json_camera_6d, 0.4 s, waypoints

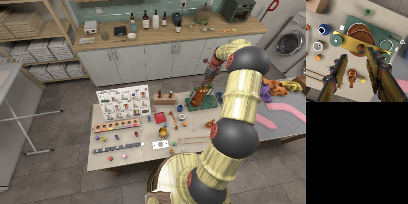R 406 -141 997, 1 53 84, 84 -46 29, 39. Base. Camera 1895, 0 -53 -85
{"arm": {"position": [0.406, -0.141, 0.997], "rotation": [-0.542, -0.709, 0.452, 0.840, -0.460, 0.286], "gripper": 0.039}, "base": [0.000, 0.000, 0.000]}

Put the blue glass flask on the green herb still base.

{"arm": {"position": [0.281, -0.081, 1.014], "rotation": [-0.454, -0.751, 0.479, 0.891, -0.384, 0.243], "gripper": 0.042}, "base": [0.000, 0.000, 0.000]}
